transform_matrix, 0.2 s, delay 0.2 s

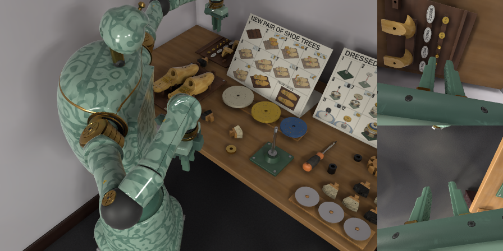R 325 -248 1118, 0 0 -100, 21 98 -1, 30. L 327 727 977, 0 -1 -100, -80 60 -1, 16. Base. Camera 471 -949 1982, -13 70 -71, 99 13 -6
right matrix: -0.977 0.214 -0.003 0.325 0.214 0.977 -0.005 -0.248 0.002 -0.005 -1.000 1.118; gripper: 0.030
left matrix: -0.604 -0.797 0.004 0.327 -0.797 0.604 -0.007 0.727 0.003 -0.007 -1.000 0.977; gripper: 0.016
base: 0.000 0.000 0.000

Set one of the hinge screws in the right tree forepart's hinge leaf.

right matrix: -0.977 0.214 -0.003 0.325 0.214 0.977 -0.004 -0.248 0.002 -0.005 -1.000 1.118
left matrix: -0.604 -0.797 0.004 0.328 -0.797 0.604 -0.007 0.725 0.003 -0.007 -1.000 0.941
